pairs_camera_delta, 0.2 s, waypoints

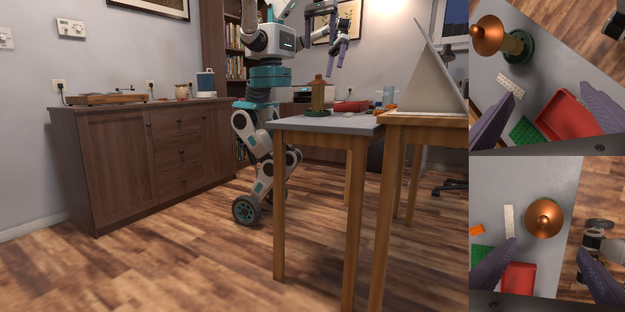R 371 -489 1186, 4 97 24, -78 -12 61, 93. L 503 -435 1372, -24 96 -15, -14 12 98, 101. Base. Camera 872, -3 -97 -24

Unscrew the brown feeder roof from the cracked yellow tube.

R: position x=+1 y=+25 z=+1 rotation rx=+1.6 ry=+48.0 rz=+12.1 grip=-13 | L: position x=-48 y=+89 z=-61 rotation rx=-6.6 ry=-26.6 rz=+18.6 grip=-12
